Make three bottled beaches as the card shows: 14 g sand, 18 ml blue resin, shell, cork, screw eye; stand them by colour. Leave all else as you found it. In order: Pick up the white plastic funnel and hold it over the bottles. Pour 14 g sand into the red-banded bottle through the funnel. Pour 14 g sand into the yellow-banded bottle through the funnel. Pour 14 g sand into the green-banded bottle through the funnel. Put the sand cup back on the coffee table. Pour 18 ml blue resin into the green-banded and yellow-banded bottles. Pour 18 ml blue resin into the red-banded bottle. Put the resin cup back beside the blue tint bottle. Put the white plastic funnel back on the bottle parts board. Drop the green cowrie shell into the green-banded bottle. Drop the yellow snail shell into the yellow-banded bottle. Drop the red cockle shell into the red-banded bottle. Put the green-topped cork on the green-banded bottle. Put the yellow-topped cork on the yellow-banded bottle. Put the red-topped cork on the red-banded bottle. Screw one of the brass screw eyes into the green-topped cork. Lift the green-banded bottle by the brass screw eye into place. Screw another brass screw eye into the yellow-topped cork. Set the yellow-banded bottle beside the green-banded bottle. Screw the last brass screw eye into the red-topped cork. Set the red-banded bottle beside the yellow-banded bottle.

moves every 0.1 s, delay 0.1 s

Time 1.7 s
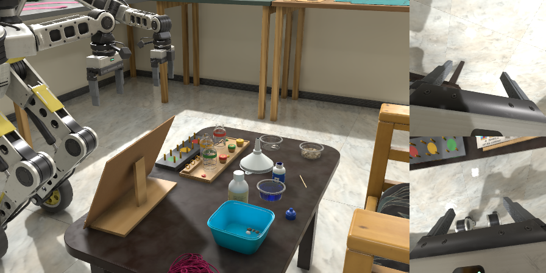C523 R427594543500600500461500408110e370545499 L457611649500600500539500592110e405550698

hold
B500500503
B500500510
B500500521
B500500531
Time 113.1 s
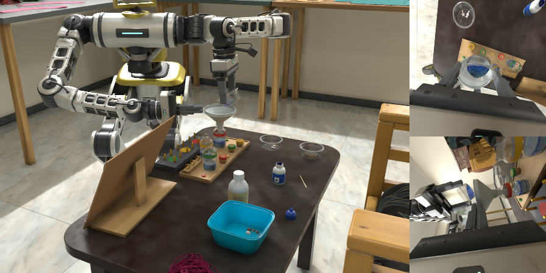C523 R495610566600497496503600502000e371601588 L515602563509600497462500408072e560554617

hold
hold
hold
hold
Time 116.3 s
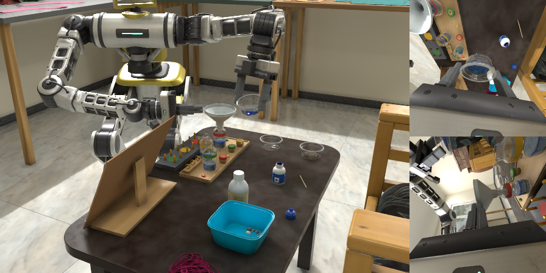C523 R495610566600497496503600502000e371601588 L527594520482597481574500433072e551549601

L516500455490465504500e489496487
L517500456489465503500
L517505458489467501500
L515516465491473500500
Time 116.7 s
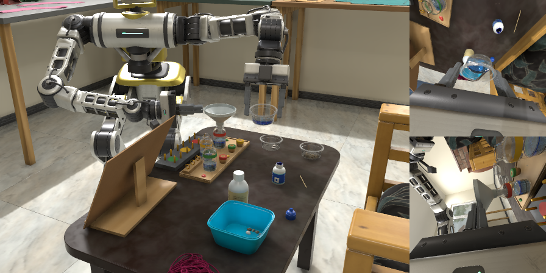C523 R495610566600497496503600502000e371601588 L534594501492591460598500481072e546548594

L511528475493480500500
L506538487496488500500
L502543496e498514496
L500544500e499514497
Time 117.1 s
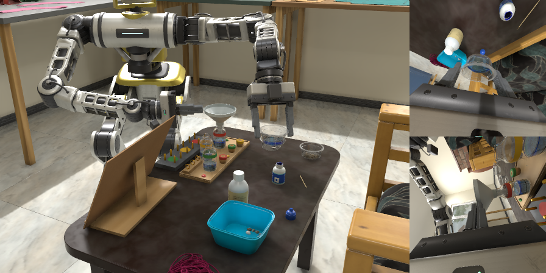C523 R495610566600497496503600502000e371601588 L539604489506587451599500512072e541553588

L500543500e498517497
L500543500e496517495
L499541500
L500537500
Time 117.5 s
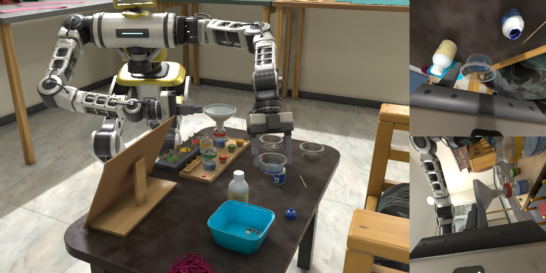C523 R495610566600497496503600502000e371601588 L539624489506587450599500513072e540560586

L500535501
L500526501
L500516500
L500508500
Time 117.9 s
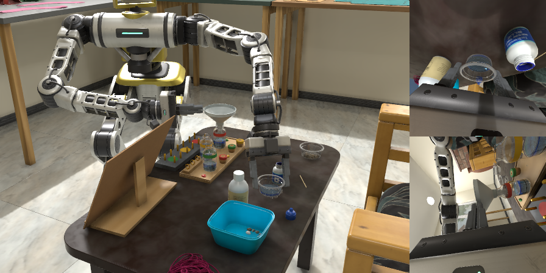C523 R495610566600497496503600502000e371601588 L539639489506587450599500513072e537567585

L500505500
hold
hold
hold
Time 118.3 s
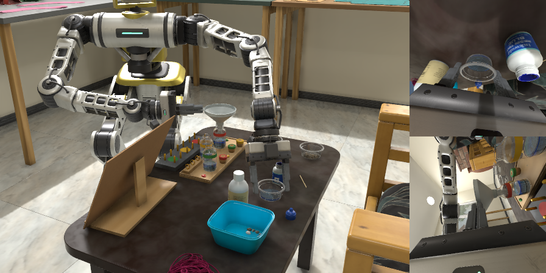C523 R495610566600497496503600502000e371601588 L539641489506587450599500513072e537569584

hold
hold
hold
hold
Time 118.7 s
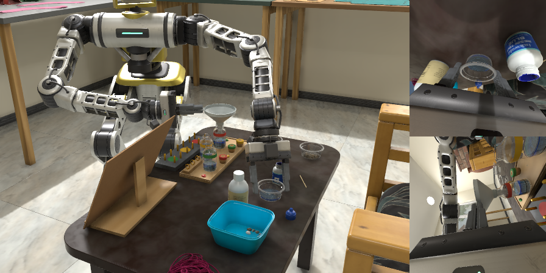C523 R495610566600497496503600502000e371601588 L539641489506587450599500513072e537569584

hold
hold
hold
hold
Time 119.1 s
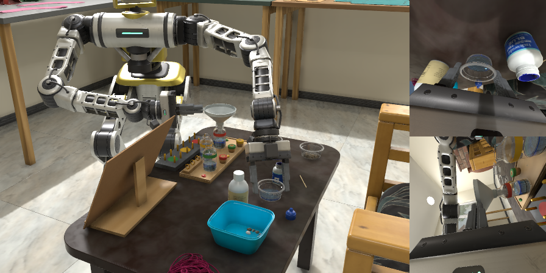C523 R495610566600497496503600502000e371601588 L539641489506587450599500513072e537569584

hold
hold
hold
hold
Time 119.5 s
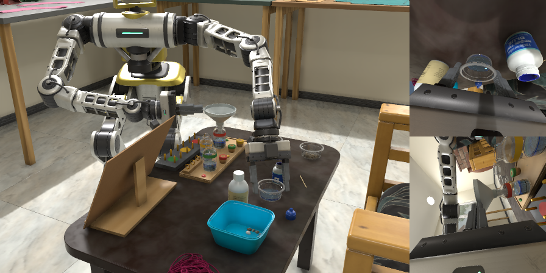C523 R495610566600497496503600502000e371601588 L539641489506587450599500513072e537569584

hold
hold
hold
hold
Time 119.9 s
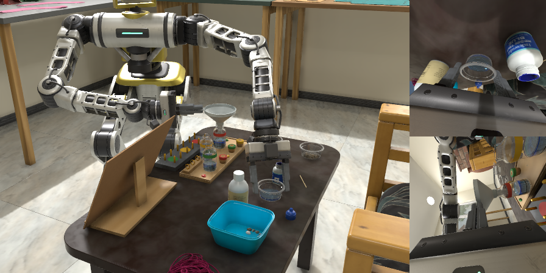C523 R495610566600497496503600502000e371601588 L539641489506587450599500513072e537569584

hold
hold
hold
hold
